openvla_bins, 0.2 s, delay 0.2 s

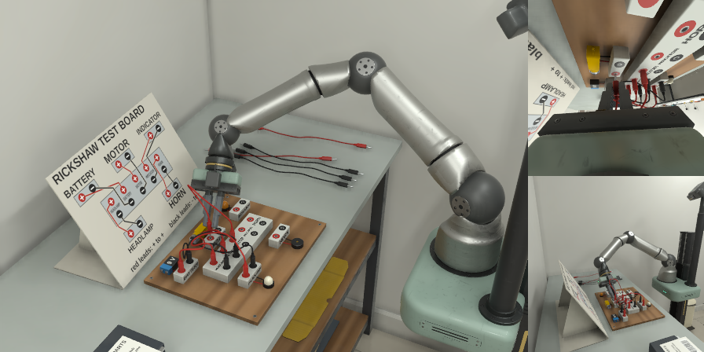R -125 108 1573, -14 98 -16, 98 10 -19, 10. Camera 1048, -2 -83 -56

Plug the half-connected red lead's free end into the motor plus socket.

128 130 129 128 128 128 1
